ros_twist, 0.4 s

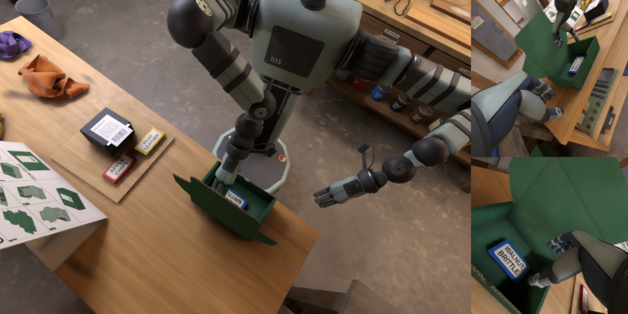R 492 -26 127, 3 -2 -100, 99 -10 3, 69, tips 12 -2 104, 17 80 105, 3 80 105, -10 80 102. L 417 242 160, -1 -22 -98, -76 64 -14, 26, tips 13 -20 104, 17 -59 105, 4 -59 105, -11 -59 102. Base. Camera 740 19 805, -45 -8 -89, -37 92 11

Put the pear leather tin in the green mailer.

right_twist: {linear: {x: -0.029, y: -0.140, z: 0.009}, angular: {x: -0.10, y: -0.05, z: 0.68}}
right_gripper: {position: 0.068}
right_thumb: {thumb_x: 0.000, thumb_y: 0.000, thumb_z: 0.000}
right_index: {index_x: 0.000, index_y: 0.000, index_z: 0.000}
right_middle: {middle_x: 0.000, middle_y: 0.000, middle_z: 0.000}
right_ring: {ring_x: 0.000, ring_y: 0.000, ring_z: 0.000}
left_twist: {linear: {x: 0.000, y: -0.001, z: 0.000}, angular: {x: 0.00, y: 0.00, z: 0.00}}
left_gripper: {position: 0.027}
left_thumb: {thumb_x: 0.000, thumb_y: 0.000, thumb_z: 0.000}
left_index: {index_x: 0.000, index_y: 0.000, index_z: 0.000}
left_middle: {middle_x: 0.000, middle_y: 0.000, middle_z: 0.000}
left_ring: {ring_x: 0.000, ring_y: 0.000, ring_z: 0.000}
cmd_vel: {linear: {x: 0.000, y: 0.000}, angular: {z: 0.000}}
